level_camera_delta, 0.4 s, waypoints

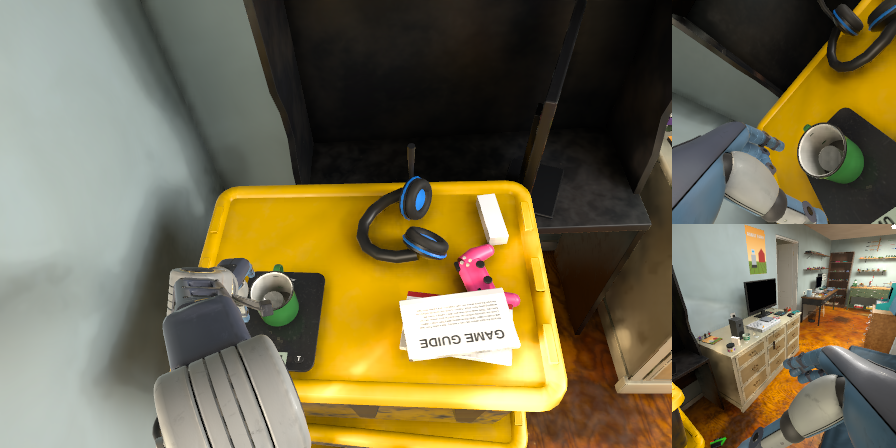R 223 560 -251, -7 65 76, 99 -3 11, 81, tips 13 -10 103, 18 89 104, 3 90 105, -11 90 102. L -249 768 438, 0 100 0, 0 0 -100, 50, tips 12 3 105, 12 -83 106, 5 -36 62, -8 -34 55. Camera 1963, -9 79 60, 99 12 0

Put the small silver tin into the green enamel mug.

R500500500500500500500 L482483463500500500509t501508498i501494498m500500501r500500500
